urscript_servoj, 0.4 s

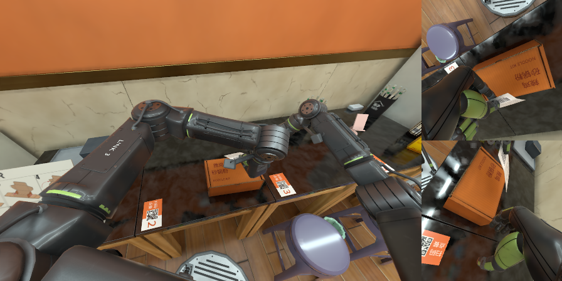R joints 68 25 -53 62 84 -89 -75, 578 -152 144, 15 -14 -98, -20 96 -17, 62, tips 15 8 125, 21 86 125, 4 85 125, -12 86 122, -27 88 109. L joints 89 6 -91 102 67 -95 -48, 449 -20 197, 75 39 -54, 36 43 82, 0, tips 15 -40 125, 17 -49 125, 6 -45 63, -10 -43 56, -22 -42 51. Torso joints 401. Base. Camera 104 17 614, 70 17 -70, 23 -97 0
servoj([1.1892, 0.4340, -0.9296, 1.0876, 1.4634, -1.5573, -1.3035]) # right
rq_move(90) # right
set_thumb([0.015, 0.008, 0.125]) # right
set_index([0.021, 0.086, 0.125]) # right
set_middle([0.004, 0.085, 0.125]) # right
set_ring([-0.012, 0.086, 0.122]) # right
set_little([-0.027, 0.088, 0.109]) # right
servoj([1.5609, 0.1007, -1.5846, 1.7764, 1.1760, -1.6524, -0.8457]) # left
rq_move(255) # left
set_thumb([0.015, -0.040, 0.125]) # left
set_index([0.017, -0.049, 0.125]) # left
set_middle([0.006, -0.045, 0.063]) # left
set_ring([-0.010, -0.043, 0.056]) # left
set_little([-0.022, -0.042, 0.051]) # left
set_torso([0.401])
set_base([0.000, 0.000, 0.0000])

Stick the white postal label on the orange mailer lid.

servoj([1.1896, 0.4342, -0.9289, 1.0886, 1.4638, -1.5575, -1.3024]) # right
set_middle([0.004, 0.086, 0.125]) # right
set_little([-0.028, 0.088, 0.109]) # right
servoj([1.5174, 0.0680, -1.6533, 1.7594, 1.0816, -1.5813, -0.9056]) # left
set_thumb([0.021, -0.063, 0.115]) # left
set_index([0.021, -0.029, 0.116]) # left
set_little([-0.021, -0.041, 0.051]) # left
set_base([0.000, 0.000, -0.0001])
